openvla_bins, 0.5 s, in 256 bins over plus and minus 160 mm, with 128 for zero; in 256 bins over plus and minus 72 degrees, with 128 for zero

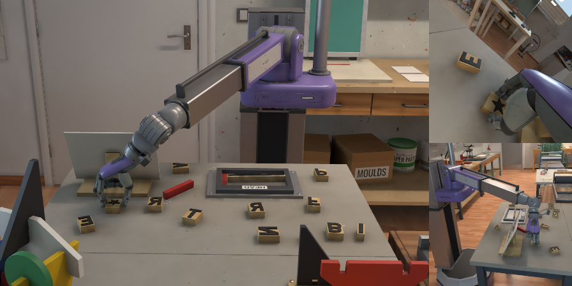R -269 156 1465, -3 94 34, -100 -3 -1, 35, tips 15 21 122, 24 71 123, 6 71 123, -8 31 78, -18 32 70. Base. Camera 673, 0 -94 -34

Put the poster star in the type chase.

138 91 113 128 128 128 49 129 139 124 128 121 127 128 122 125 128 127 124 129 126 123 128 128 128
